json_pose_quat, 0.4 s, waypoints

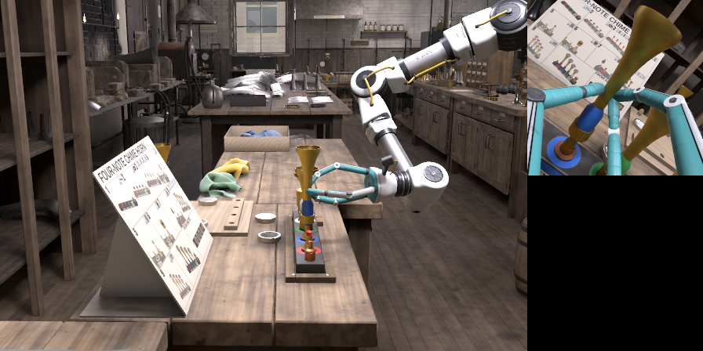R 505 -557 153, 61 -79 0, -79 -61 9, 8, tips 0 -22 199, 2 3 199, -6 2 198. Base. Camera 1691 -31 471, -86 -47 -22, -48 88 -1
{"arm": {"position": [0.505, -0.557, 0.153], "rotation": [0.338, 0.649, -0.284, 0.619], "gripper": 0.008, "thumb": [0.000, -0.022, 0.199], "index": [0.002, 0.003, 0.199], "middle": [-0.006, 0.002, 0.198]}, "base": [0.000, 0.000, 0.000]}

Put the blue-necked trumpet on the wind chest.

{"arm": {"position": [0.504, -0.557, 0.132], "rotation": [0.338, 0.649, -0.285, 0.619], "gripper": 0.014, "thumb": [0.001, 0.004, 0.190], "index": [-0.011, -0.018, 0.189], "middle": [0.006, -0.013, 0.191]}}
